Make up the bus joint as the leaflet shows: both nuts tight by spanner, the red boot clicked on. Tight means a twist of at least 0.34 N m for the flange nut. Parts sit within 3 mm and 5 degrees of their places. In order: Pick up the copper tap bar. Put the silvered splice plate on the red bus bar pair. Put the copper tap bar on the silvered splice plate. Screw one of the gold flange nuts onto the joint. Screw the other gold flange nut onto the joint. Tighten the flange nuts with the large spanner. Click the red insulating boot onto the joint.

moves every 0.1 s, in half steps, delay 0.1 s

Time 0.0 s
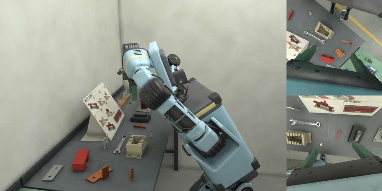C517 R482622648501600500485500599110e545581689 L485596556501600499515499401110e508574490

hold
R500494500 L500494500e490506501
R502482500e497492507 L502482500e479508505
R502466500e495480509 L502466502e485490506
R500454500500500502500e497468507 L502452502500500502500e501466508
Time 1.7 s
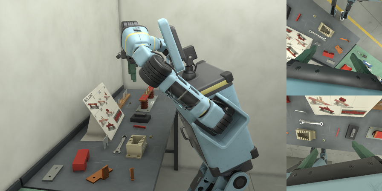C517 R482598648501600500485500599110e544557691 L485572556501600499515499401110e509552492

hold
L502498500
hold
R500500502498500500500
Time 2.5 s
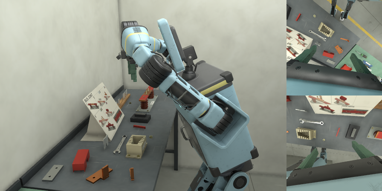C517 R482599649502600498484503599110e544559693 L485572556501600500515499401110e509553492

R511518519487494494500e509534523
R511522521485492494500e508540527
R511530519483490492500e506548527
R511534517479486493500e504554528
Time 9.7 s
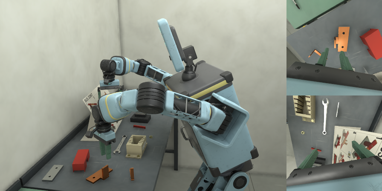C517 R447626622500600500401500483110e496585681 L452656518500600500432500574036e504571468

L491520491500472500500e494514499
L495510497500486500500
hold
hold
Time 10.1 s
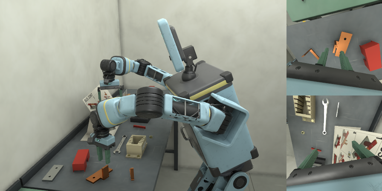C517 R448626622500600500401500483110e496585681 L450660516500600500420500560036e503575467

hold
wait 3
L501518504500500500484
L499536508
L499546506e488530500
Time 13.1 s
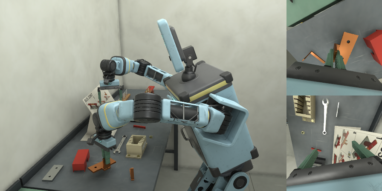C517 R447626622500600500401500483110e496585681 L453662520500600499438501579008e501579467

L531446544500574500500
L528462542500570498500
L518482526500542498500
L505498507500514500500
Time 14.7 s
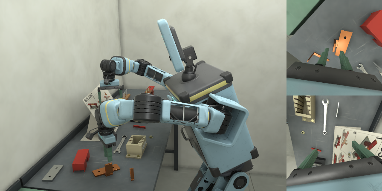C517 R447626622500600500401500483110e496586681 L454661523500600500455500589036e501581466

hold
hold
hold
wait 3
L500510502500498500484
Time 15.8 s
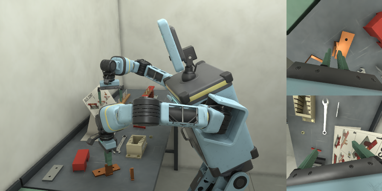C517 R447626622500600500401500483110e496586681 L454668523500600500453500588020e499584467

L500526500
L500520500
L500518500
L500512500
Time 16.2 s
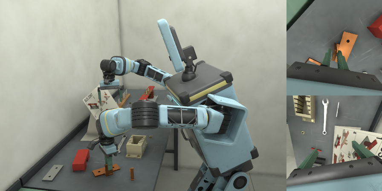C517 R447626622500600500401500483110e496586681 L454673523500600500453500588020e498587467

Le499494506
hold
hold
hold
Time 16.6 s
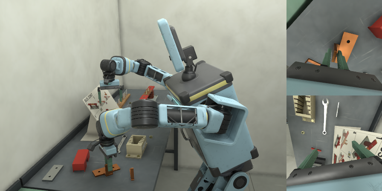C517 R448626622500600500401500483110e496585681 L454674523500600500453500588020e498586468

hold
L498498500
L498498500500500500480
hold
hold
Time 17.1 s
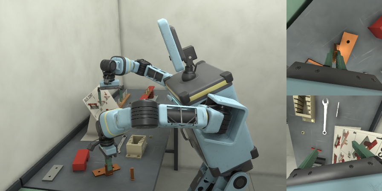C517 R448626622500600500401500483110e496585681 L454674523500600500453500588008e498586468

hold
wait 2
L500478500
L503458504500502500500
L503446510500514502500
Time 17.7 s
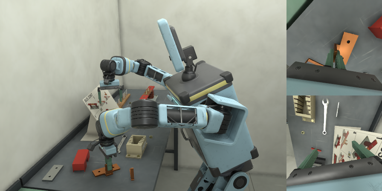C517 R447626622500600500401500483110e496585681 L454673523501600499453501588008e498586468

L511446517502530500500
L516442524502548500500
L521438531500560502500
L526438539500566502500
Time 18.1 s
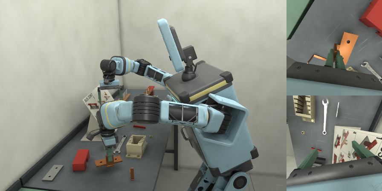C517 R447626622500600500401500483110e496585681 L456662526501600499473501596008e500581468

L529440544502568500500
L529446544502568500500
L531452546502568500500
L533456548502566500500
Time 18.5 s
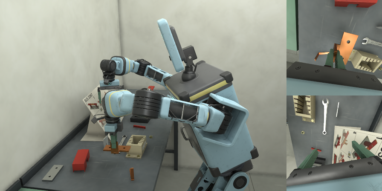C517 R447626622500600500401500483110e496585681 L462650535500600499523501597008e500577470

L534456550502566500500e500480524
L531462546502558500500e499484522
L526466539500550500500e499490518
L518476528500536500500e498496512
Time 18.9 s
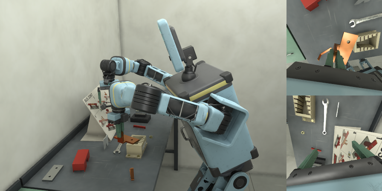C517 R447626622500600500401500483110e496586681 L469642545500600500565500576008e500574475

L513480518502524500500e499496508
L507490509502512500500e500498502
hold
hold
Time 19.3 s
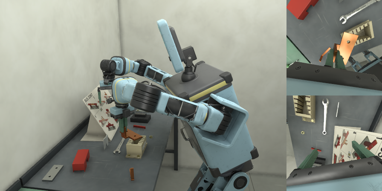C517 R447626622500600500401500483110e495586681 L472639549500600499579500561008e500573477

hold
L500496500502500498500 B500500501
B504503508
B510508522
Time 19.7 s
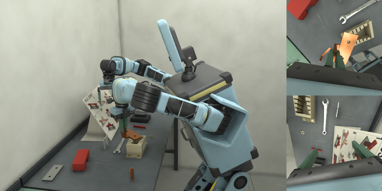C517 R447626622500600500402500483110e495586681 L472639549500600500579500561008e500573477

B516513539
B522518553
B527522563
B529525569
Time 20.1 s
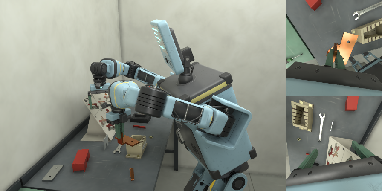C517 R435626598500600500404500470110e479586666 L468639529500600500571500571008e504573464

B529526571
B528524568
B525521561
B521518551
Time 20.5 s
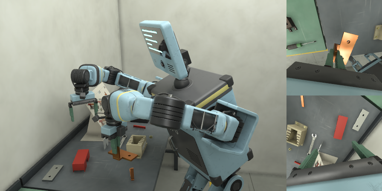C517 R420626555500600500413500451110e449586631 L467639494500600500555500584008e516573438

B516513538
B509508523
hold
hold
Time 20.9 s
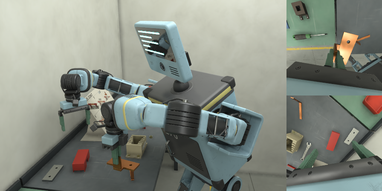C517 R417626534500600501418500443110e436586608 L470639477500600500546500589008e525573425

hold
hold
hold
hold
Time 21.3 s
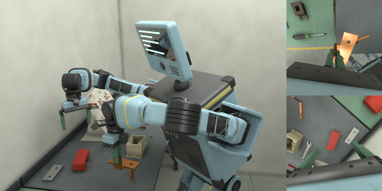C517 R417626535500600500418500443110e437586609 L470639479500600500546500589008e525573425

hold
hold
R484520498500510500500
R463540493500522500484
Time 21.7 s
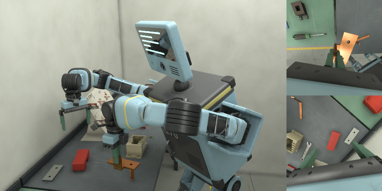C517 R417626535500600500417500444110e436586609 L470639479500600500546500589008e526573425

R444562490500534498500
R434572490500540500478
R428580488498544500500
R427580486498546500494e487522470
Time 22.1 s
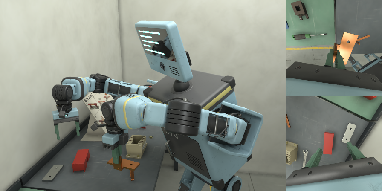C517 R405640533500600500406500467078e434591605 L470639479500600500546500589008e525573425

R426584489500550500500
R428582488500552500500
R434580490498544500500
R444576490498532502500
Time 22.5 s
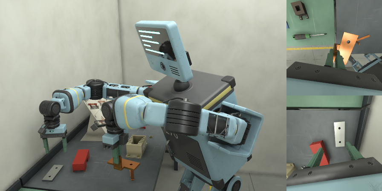C517 R390658531501600500400501502074e431597597 L470639479500600500546500589008e526573425

R465570493500518502500
R483564496
R496552499
R500542500498500500500e500510498
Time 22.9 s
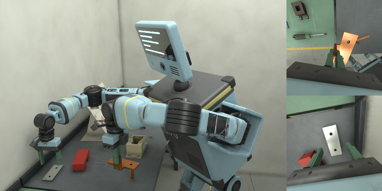C517 R383672530500600500401500513074e429604591 L470639479500600500546500589008e525573425

R500522500e500502498
R500506500
hold
hold
hold
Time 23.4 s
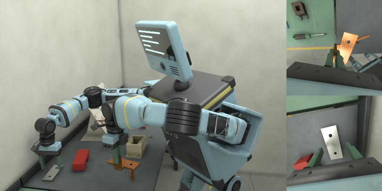C517 R383676530500600500401500513074e429606590 L470639479500600500546500589008e526573425

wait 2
R504512499500500500488
R508524499
R506528499
R502522500
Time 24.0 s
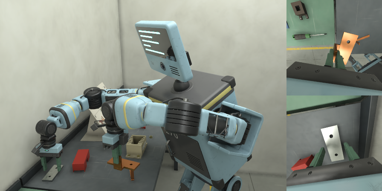C517 R384680530500600500401500513062e429607590 L470639479500600500546500589008e525573425

R500520500
R500520500
R500512500
hold
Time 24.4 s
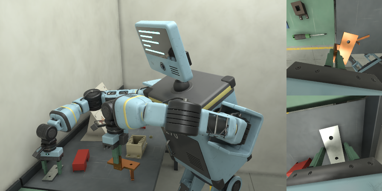C517 R384684530500600500401500513061e429609590 L470639479500600500546500589008e525573425

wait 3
R500500500500500500460
R500500500500500500460
R500500500500500500460
R502500500500500500490
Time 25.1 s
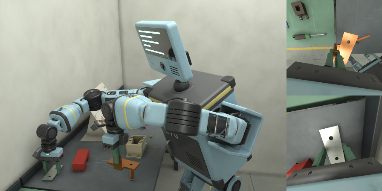C517 R384684530500600500401500513050e429609590 L470639479500600500546500589008e525573425

R502500500500500500490
R502500500500500500490
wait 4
R502478500 L514492484
R506454499500498500500 L527486464
R517432491500490502500 L542478443
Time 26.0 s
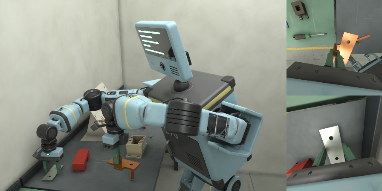C517 R384683530500600500401500513049e429609590 L471639477500600500546500589008e527573424

R536424487500480502500 L553476434
R553420478500474500500e504460516 L558476427
R569422472500470500500e503458510 L558476425
R584436465500466500500e505466505 L558474425e584498455
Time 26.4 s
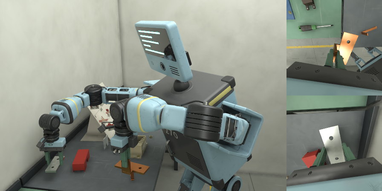C517 R391669527500600500400500501049e430602593 L481634464500600500546500589008e540573413

R593452462500464500500e502474500 L560474425e585500459
R597464459500464500500e501480490 L560472425e586506463
R601476459502466500500e499484482 L558476425e586514465
R603480457500468500500e498486474 L550476430e575512475
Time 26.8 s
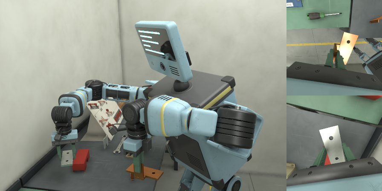C517 R410658519499600500403499475049e431596594 L493630447500600500546500589008e558574404

R603482457500468500500e499486466 L544480439
R601482457500466500500e500482458 L534484457
R599480459500466498500 L524488470
R601482459500468498500 L512492486
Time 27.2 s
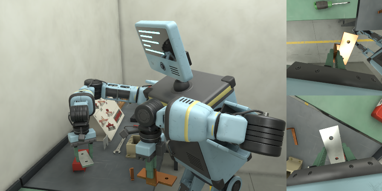C517 R431654509499600500412499452049e430593587 L502626434500600500546500589008e572576400

R601482459500468500500
R601482459500468500500e509478434
R601480457500468500500
R601480457500468500500
